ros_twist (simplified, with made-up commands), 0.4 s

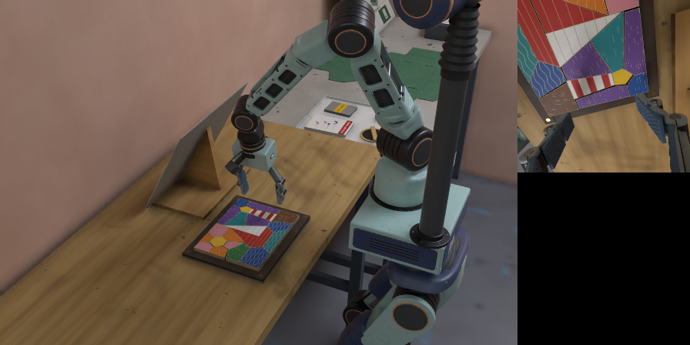R 380 65 77, 0 -27 -96, 100 1 0, 95. Base. Camera -299 1390 1086, 39 -75 -54, -89 -46 -1

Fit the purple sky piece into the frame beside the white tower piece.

twist: {linear: {x: -0.008, y: 0.094, z: 0.112}, angular: {x: 0.48, y: -0.01, z: 0.00}}
gripper: {position: 0.094}
cmd_vel: {linear: {x: 0.000, y: 0.000}, angular: {z: 0.000}}
